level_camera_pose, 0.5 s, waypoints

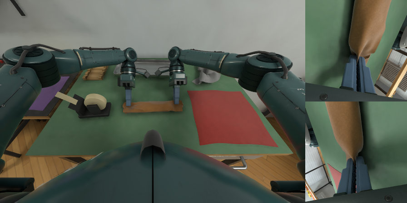R 108 384 323, 0 68 -73, -6 73 68, 4. L -108 384 312, 0 68 -73, 4 -73 -68, 3. Base. Head 0 50. Camera 1227, 0 77 64, 100 0 0
R527596331500568427494573568004 L473596328500568427504427432003 B500500500 E500500

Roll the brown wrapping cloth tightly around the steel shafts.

R527596332500568427494573568001 L472596329499569427505427432001 E501500
